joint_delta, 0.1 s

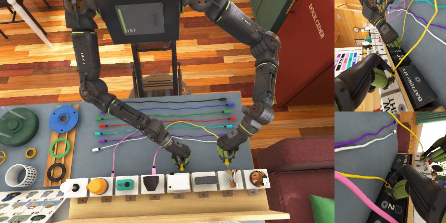R joints 51 4 -75 66 31 -30 -36, 587 123 45, 72 0 -70, -1 100 -1, 2, tips 13 34 124, 17 58 126, 7 45 63, -10 43 56, -22 42 51. L joints 40 56 -41 87 97 -46 -101, 587 294 155, 71 0 -70, 1 100 0, 2, tips 13 -34 124, 16 -58 126, 7 -44 65, -10 -42 59, -21 -41 53. Torso joints 454. Base. Camera 706 96 988, -37 -2 -93, 5 100 -4

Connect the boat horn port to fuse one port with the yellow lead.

R503498498491507506495498t503507498i500494498m500499501r500499501l501500500 L502495499494498500497498t501494498i500507498m500500500r500500500l500500500
